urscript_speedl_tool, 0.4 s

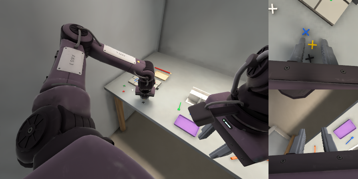R 177 279 98, 0 100 0, -21 0 98, 32. L 68 561 502, 5 91 40, 99 0 -14, 32. Camera 590, 0 71 71, 100 0 0

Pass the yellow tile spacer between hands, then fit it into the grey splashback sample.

speedl(in_tool([0.000, 0.000, 0.000, 0.00, 0.00, 0.00]), a=5) # right
rq_move(181) # right
speedl(in_tool([-0.008, -0.002, 0.024, 0.00, 0.00, 0.00]), a=5) # left
rq_move(181) # left
